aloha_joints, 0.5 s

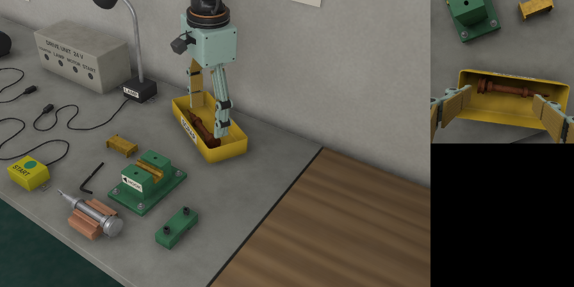R joints -52 58 75 0 47 -9, 622 743 869, 0 0 -100, -88 48 0, 126. Torso joints 164. Camera 1135 33 1482, -45 64 -62, 82 58 1
[-0.899, 1.017, 1.309, -0.003, 0.816, -0.165, 0.71, 0.164]

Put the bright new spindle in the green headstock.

[-0.866, 0.924, 1.429, 0.002, 0.792, -0.271, 0.71, 0.164]
